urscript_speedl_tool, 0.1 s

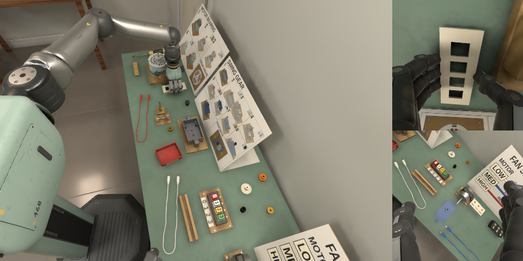R 0 502 -4, 52 73 44, 84 -36 -41, 126, tips 0 -75 145, 23 74 147, 0 74 147, -23 74 147. L -72 871 838, 0 100 -1, -27 1 96, 44, tips 0 32 144, 23 -31 146, 0 -31 146, -23 -31 146. Base. Camera 1689, 5 84 54, 100 -5 0

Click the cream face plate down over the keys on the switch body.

speedl(in_tool([0.000, 0.000, 0.000, 0.00, 0.00, 0.00]), a=5) # right
rq_move(0) # right
set_thumb([0.000, 0.000, 0.000]) # right
set_index([0.000, 0.000, 0.000]) # right
set_middle([0.000, 0.000, 0.000]) # right
set_ring([0.000, 0.000, 0.000]) # right
speedl(in_tool([-0.001, -0.004, -0.074, 0.00, 0.00, 0.00]), a=5) # left
rq_move(194) # left
set_thumb([0.000, 0.000, 0.000]) # left
set_index([0.000, -0.011, 0.010]) # left
set_middle([0.000, -0.012, 0.010]) # left
set_ring([0.000, 0.000, 0.000]) # left
set_base([0.000, 0.000, 0.00])
